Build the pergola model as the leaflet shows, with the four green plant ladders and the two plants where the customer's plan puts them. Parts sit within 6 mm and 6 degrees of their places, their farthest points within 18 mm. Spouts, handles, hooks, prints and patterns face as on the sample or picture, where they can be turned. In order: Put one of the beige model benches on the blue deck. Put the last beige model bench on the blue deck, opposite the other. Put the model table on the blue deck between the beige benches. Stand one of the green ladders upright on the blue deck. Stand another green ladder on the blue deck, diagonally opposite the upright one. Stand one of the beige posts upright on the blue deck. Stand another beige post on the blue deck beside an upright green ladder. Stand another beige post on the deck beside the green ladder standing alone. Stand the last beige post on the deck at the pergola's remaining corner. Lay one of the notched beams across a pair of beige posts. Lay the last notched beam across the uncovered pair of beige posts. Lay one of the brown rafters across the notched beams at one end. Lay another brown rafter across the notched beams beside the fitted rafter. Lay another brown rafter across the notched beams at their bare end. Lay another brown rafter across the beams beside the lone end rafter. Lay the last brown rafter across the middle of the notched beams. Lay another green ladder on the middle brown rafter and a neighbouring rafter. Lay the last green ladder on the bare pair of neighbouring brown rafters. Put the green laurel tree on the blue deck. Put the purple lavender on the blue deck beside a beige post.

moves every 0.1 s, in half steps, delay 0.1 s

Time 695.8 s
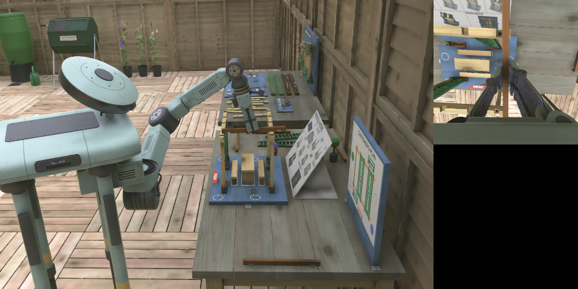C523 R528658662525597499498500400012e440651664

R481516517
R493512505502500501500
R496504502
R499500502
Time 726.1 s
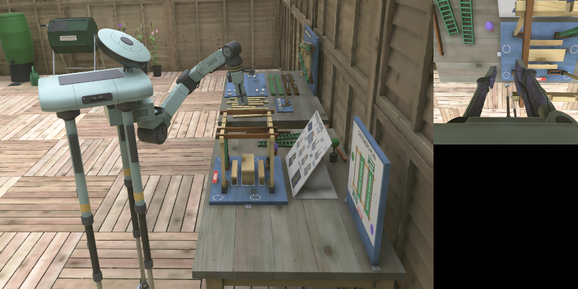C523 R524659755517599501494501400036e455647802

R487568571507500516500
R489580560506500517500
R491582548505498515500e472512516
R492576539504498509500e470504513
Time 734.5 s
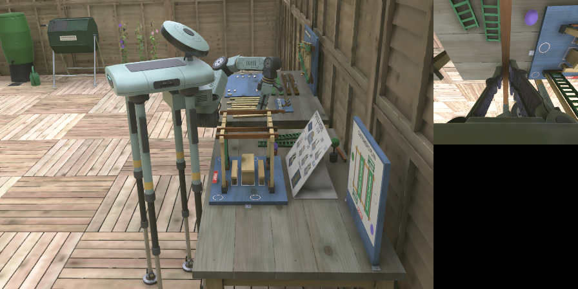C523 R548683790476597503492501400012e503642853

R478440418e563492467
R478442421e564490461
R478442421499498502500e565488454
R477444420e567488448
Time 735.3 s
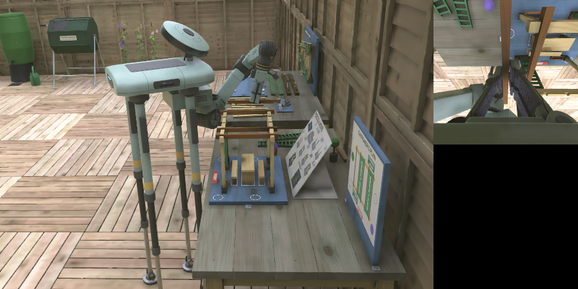C523 R538657754476597502493500400012e531636831

R472474408e558496411
R473490406e561506406
R475508412499498502500e551510414
R480528431e539516440
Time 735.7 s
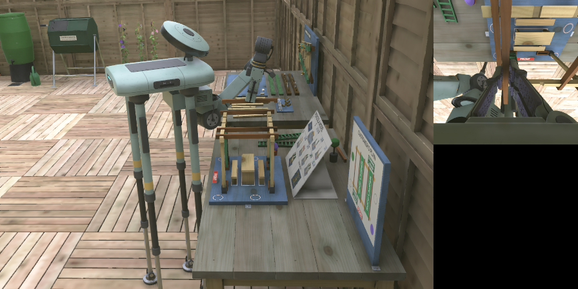C523 R532651733476597502494501400012e545635811

R487542454e537532459
R494540478e529534482
R500530493
R502516501
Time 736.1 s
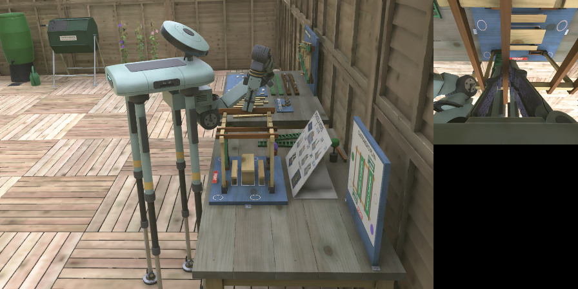C523 R528658722475597502494500400012e553641801

R501506503
R500502500
hold
hold
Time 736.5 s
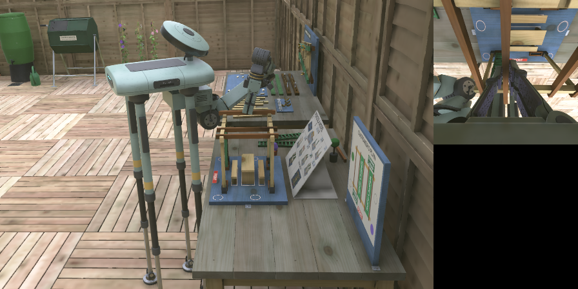C523 R529661722476597501495500400012e553642801

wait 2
R500506500
R501512498
R501512498
R500510500501500498500
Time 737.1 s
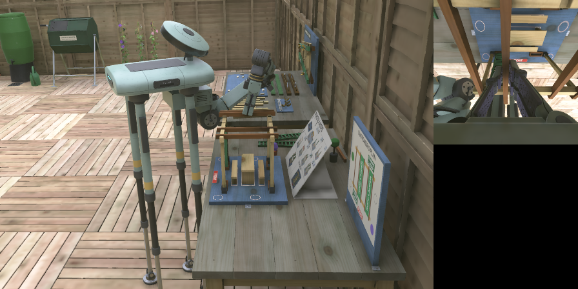C523 R529662722475597501495500400012e554642802

R500512500
R500512500
R502510501
R502508501
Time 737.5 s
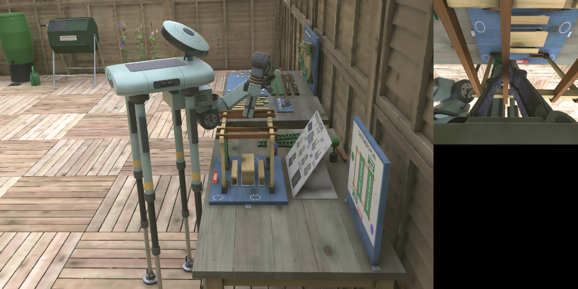C523 R529665722476597502494501400012e554643802

R500510500
R498510499
hold
R500500500
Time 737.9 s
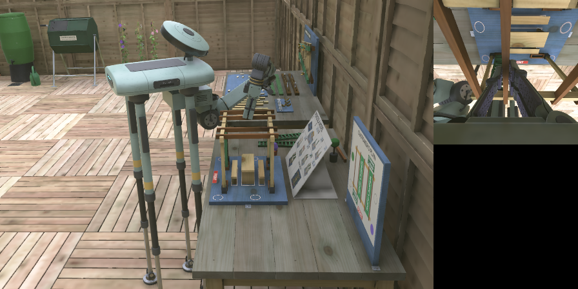C523 R529666722476597502494500400012e554644803

hold
hold
R500500500500500500518
hold
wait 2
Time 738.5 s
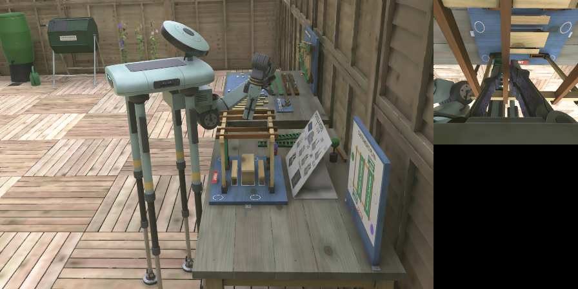C523 R529667722476597502494500400022e554644803

hold
hold
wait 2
R503488499
R510474499498502499500
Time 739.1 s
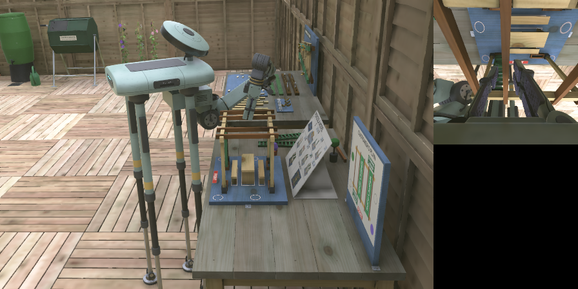C523 R529666722476597502494500400030e554644803

R526454492493508500500
R543440485489514503506e509504473
R560432479482520503500e508500470
R573432477477524503500e492480482
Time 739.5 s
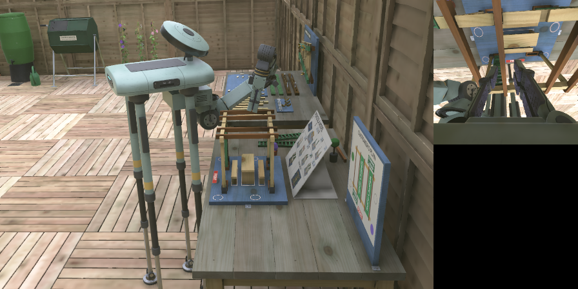C523 R536655720474597497487494401034e555643799

R581440479477526500500e480464491
R590448484476528498500e477464492
R595464487475528495500e487478490
R599482492473528494500e499494490
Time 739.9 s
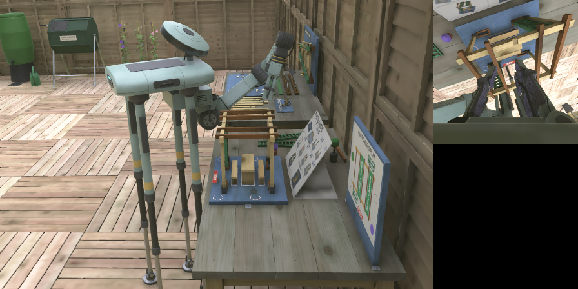C523 R554642715472595485467476409036e552637796

R602502499475526491500e508512493
R607516506476526489500e517524494
R603526513480526486500
R603534517481526485500
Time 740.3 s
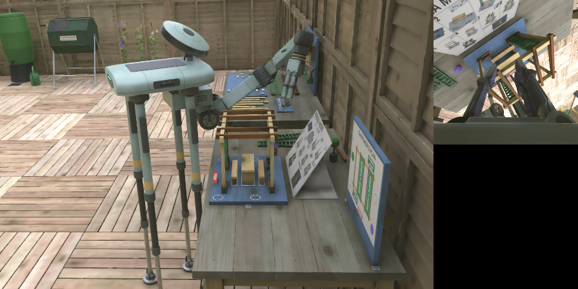C523 R577643716473593474448463423036e553639793

R601540525482524483500
R596542530485522482500
R593544535488522481500
R593546539490524481500
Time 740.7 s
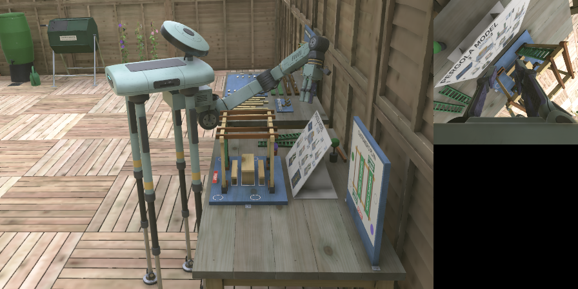C523 R598651721478592467431461439036e558646793

R589550546493524480500
R584552550493522480500
R578552554495520481500
R576554557498522480500
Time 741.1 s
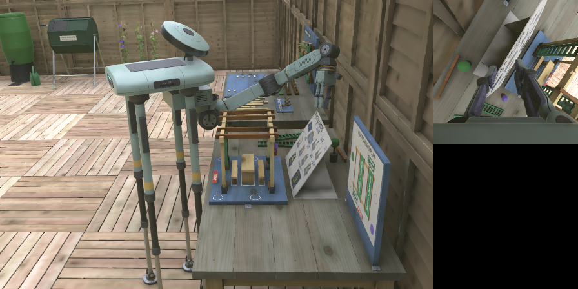C523 R617662731485592464417468455036e560652793

R567558559499522481500
R562566561501520482500
R556572562503518483500
R550576561504518484500
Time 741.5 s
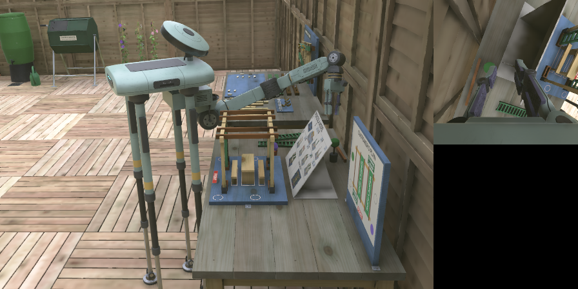C523 R632676744491593465407480469036e562658796

R545578558505518487500
R539580557504518489500
R536584558504516489500
R533584558507516488500
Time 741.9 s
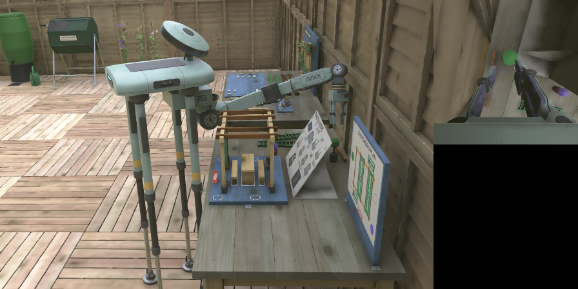C523 R641693757495595469402489482036e563666802

R529586558507516488500
R525584556506516490500
R521582551507514492500
R517574542506512494500
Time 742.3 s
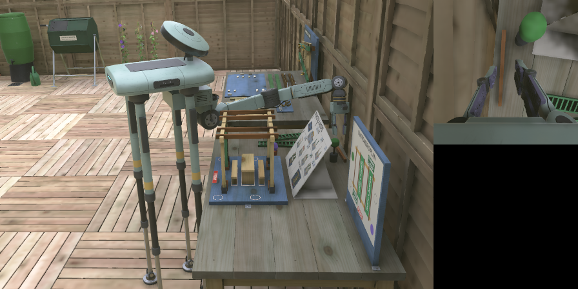C523 R647712770499596474400498494036e563675809

R511556525
R504534509
R500516500
R500506500
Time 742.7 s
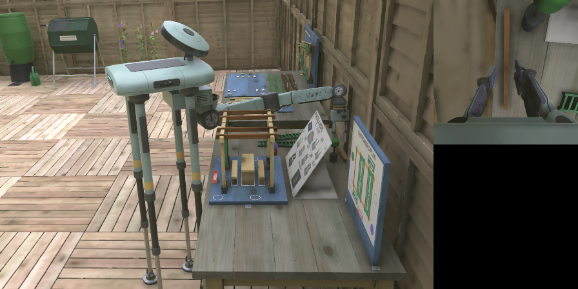C523 R649723774500597475400500498036e563681811

hold
R500500500
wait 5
R499500497
hold
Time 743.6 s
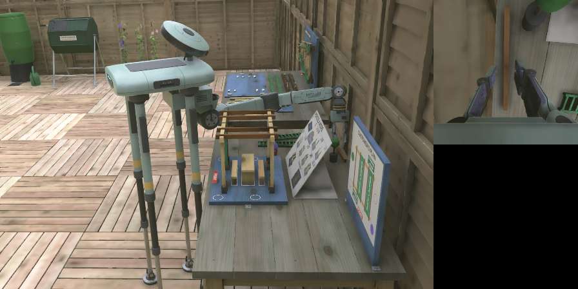C523 R649723774500597475400500498036e563681811

R500500500
hold
R500502500
R500512500502502501500
R500524500
R498540499
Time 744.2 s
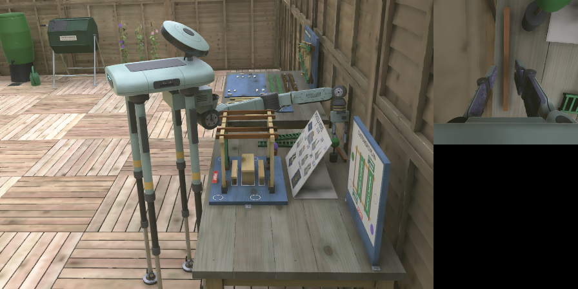C523 R649724774500597476400500499036e563682811

R499548502
R499540502
R500526500501500498464
R500512500
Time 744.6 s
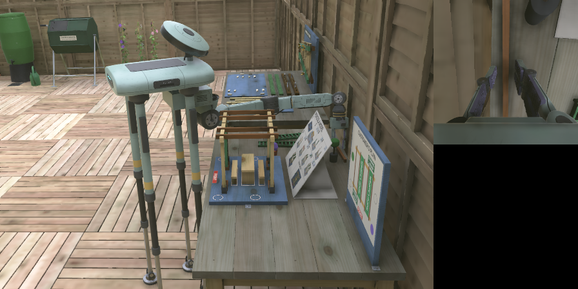C523 R649733774500597476400499499036e563686813

hold
hold
R500500500
hold
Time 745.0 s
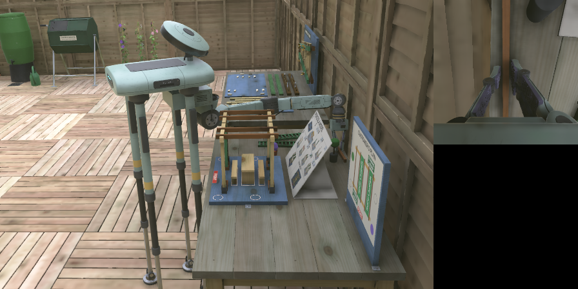C523 R649735774500597476400500499016e563687813

hold
R500488500
R500470500
R496444500499496502500
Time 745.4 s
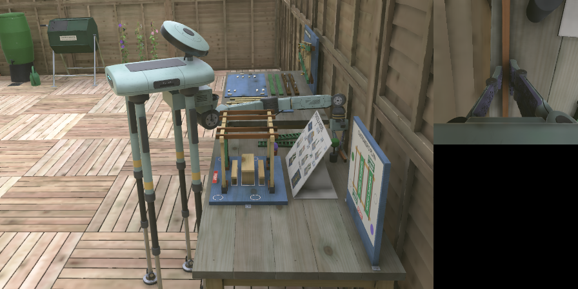C523 R649734774500597476400500499012e563687813

R489424499499492502500
R483408502499484502500
R476400502497476501500
R471400502497472501500
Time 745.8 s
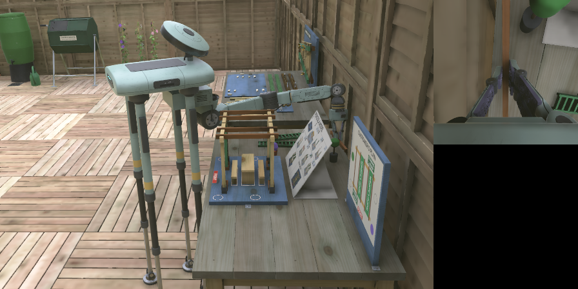C523 R647718774501597476400499492012e562679814

R472398500496470502500
R472396500498470503500e487456506
R470398499498472503500
R471400502496472502500
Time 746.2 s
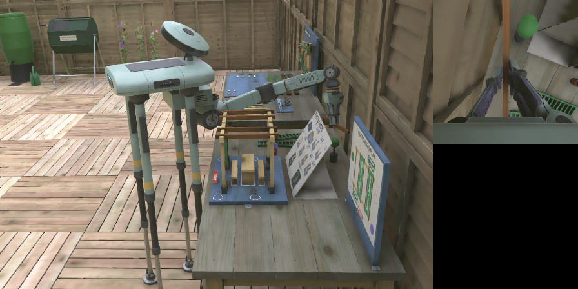C523 R641696775506597475405498470012e558669819

R471398502496472502500
R471398502497472501500
R471398502497470501500
R469400501497470501500
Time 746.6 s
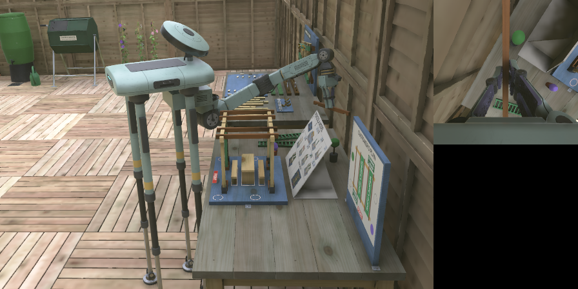C523 R634673775511596475413496450012e554657819

R469400501497472501500
R462404501497472501500
R452406503497470501500
R438418504497472501500
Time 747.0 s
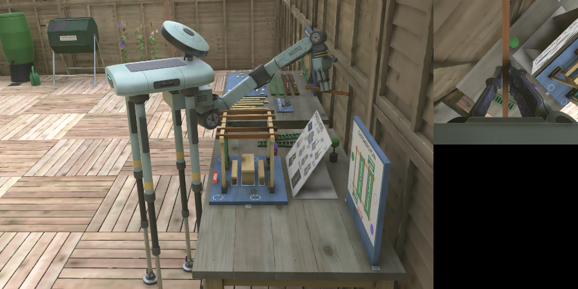C523 R627651775516596476427495432012e549645817

R425430503497472501500
R412456505497472501500
R405480505497472501500
R405498505496478502500
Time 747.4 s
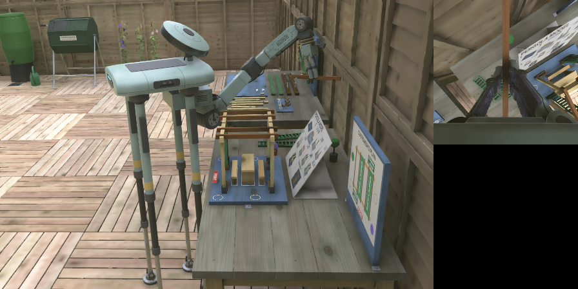C523 R611636776522595478444494417012e539637824

R412508505496484502500e456512558
R442516504
R473520503499498502500
R491514499
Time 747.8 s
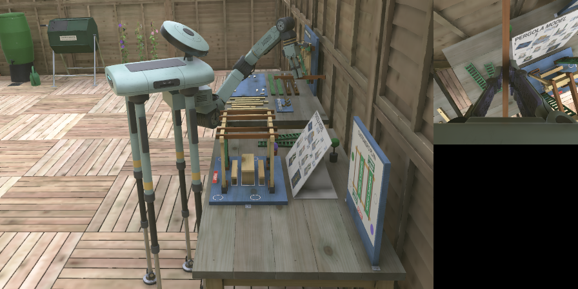C523 R593637777525595480455492411012e529638836

hold
hold
R500502500
hold
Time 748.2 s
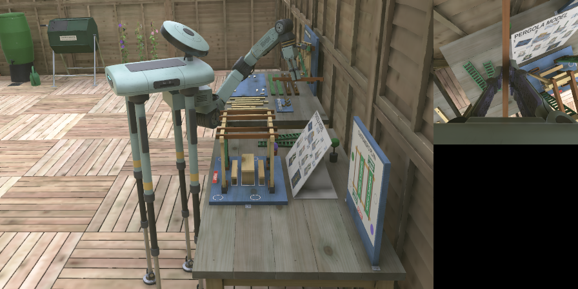C523 R592638777524595479455492411012e528639837

B499499500
B495497500
B488491500
B479485500
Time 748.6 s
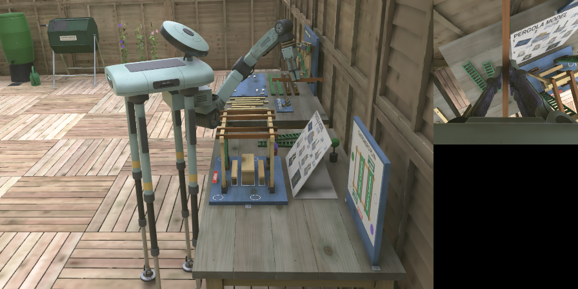C523 R591639776524595479455492411012e527640837

B470479500
B463473500
B458469501
B453465501
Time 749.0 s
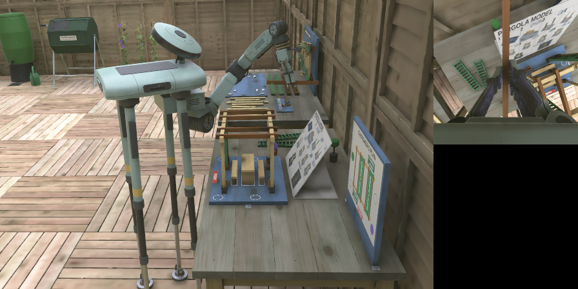C523 R582639762524595479455492411012e519640824

B449463501
B447462500
B448462500
B449463501
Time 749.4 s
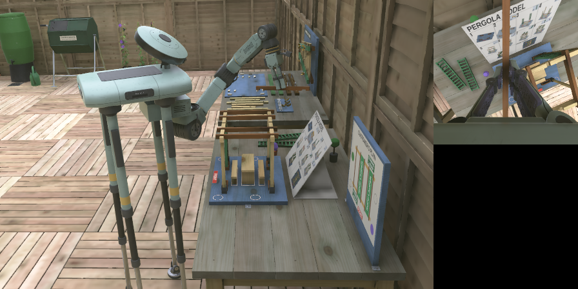C523 R566638738524595479456492411012e505640801

B451464501
B454466500
B460471500
B467476500
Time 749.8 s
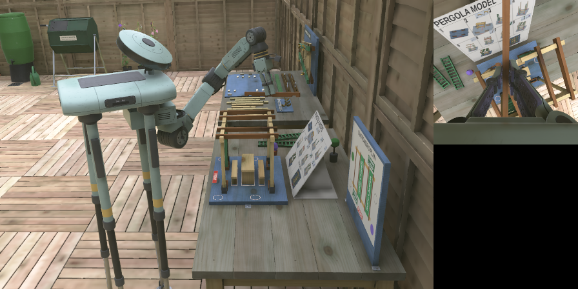C523 R552638715524595480456492411012e490640778

B474481501
B481487501
B490493500
hold
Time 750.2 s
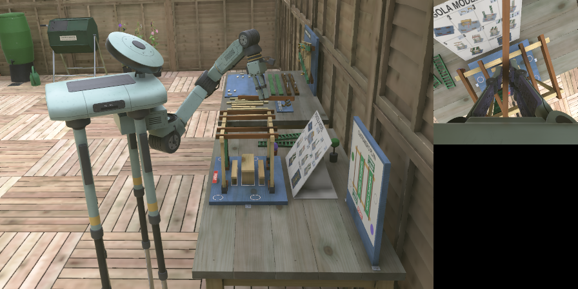C523 R545638705524595480456492411012e482640765

hold
hold
hold
hold
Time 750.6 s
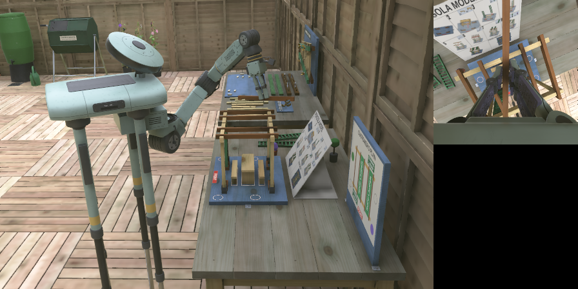C523 R545639705524595479456492411012e481640765

hold
hold
R498488499
R494480499500496500500
R478492499502490501500
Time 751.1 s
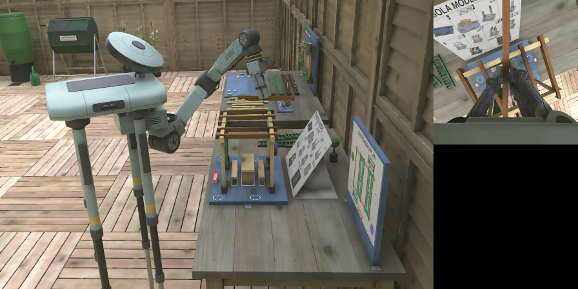C523 R545638705524595479456492411012e481639764

R464510498504484500500
R455532497506476501500
R451550497507470504500
R448560498509468505500
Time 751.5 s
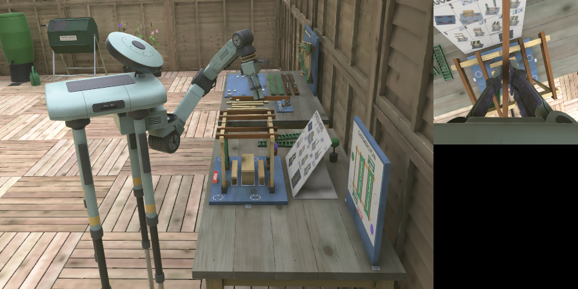C523 R538640704526595485467495406012e476637767

R451562497506468506500
R458562497504474505500
R464560498504482505500
R478544499501490503500
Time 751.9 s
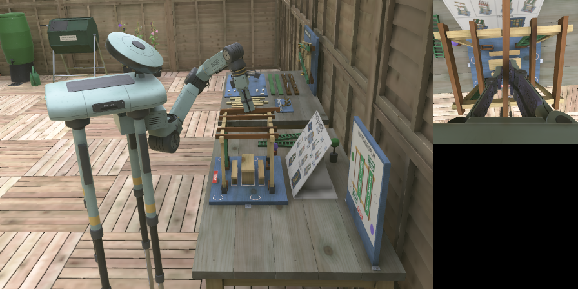C523 R528653704526597497490499400012e468637772

R492528498
R500514500
R502506501
hold
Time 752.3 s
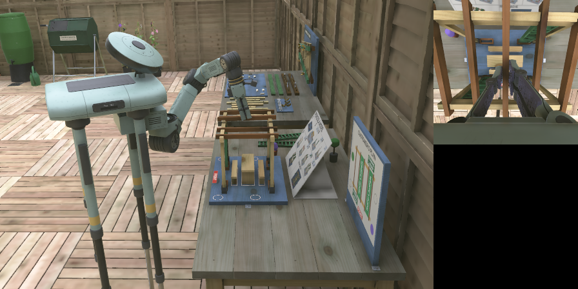C523 R525660703525597498495499400012e466639774

R500500500
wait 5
R502500501
hold
hold
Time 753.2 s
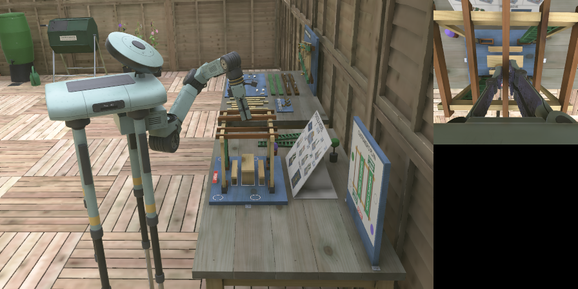C523 R525661704525597498495499400012e466639774

hold
R500504500502500501500
R500510500
R500512500
R500512500
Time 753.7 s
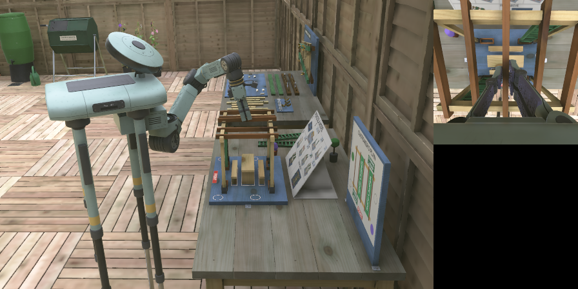C523 R525662704524597499495500400012e467639774

R500512500
R500512500
R500510500e505508503
R500508500e505508503
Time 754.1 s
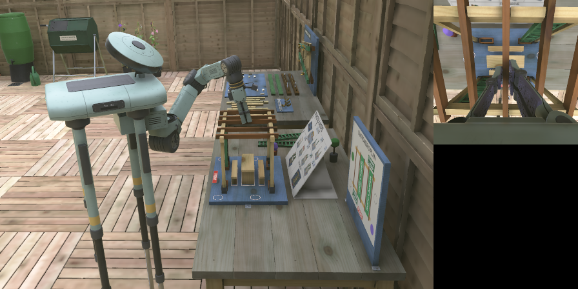C523 R525665704524597499495500400012e467640775

R500510500
R500510500
hold
R500502500
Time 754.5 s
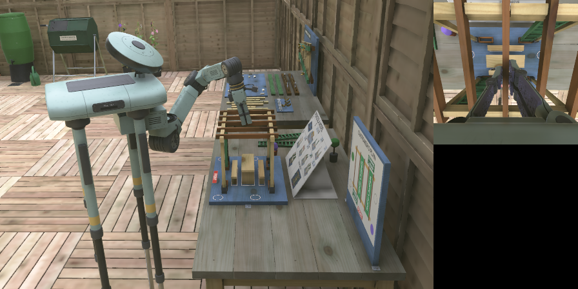C523 R525666704524597499495500400012e467642775

hold
R500500500
hold
hold
R500502500501500498519
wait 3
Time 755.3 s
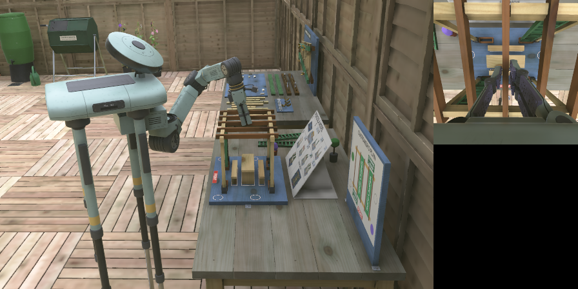C523 R525667704524597499495501400019e467641775

hold
hold
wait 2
R497488501
R495474501
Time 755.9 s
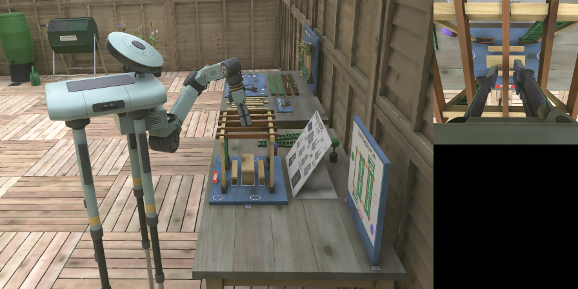C523 R525667704525597499495501400031e467642775

R499466511
R504464525499500502540
R516474553500500504540
R528486576501500505540
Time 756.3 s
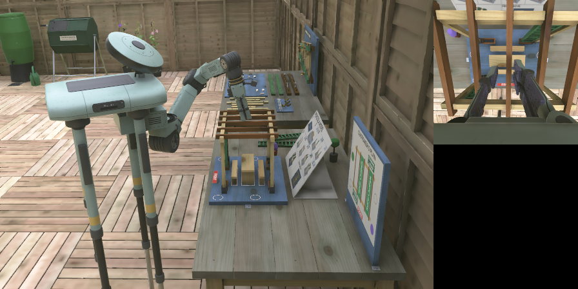C523 R525660706524597499495500400031e466640775

R535494592500502507540
R536498594500502507540
R538500595501500505534
R537500597501500505500
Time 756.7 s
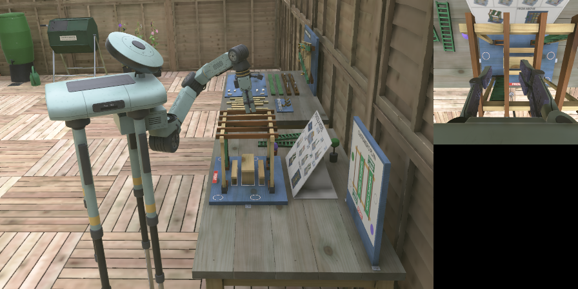C523 R532658725519598498494500400059e464644779

R537502597501502505500
R538502598503502506500e494494499
R538502598503502506500e497488494
R536502594501500505500
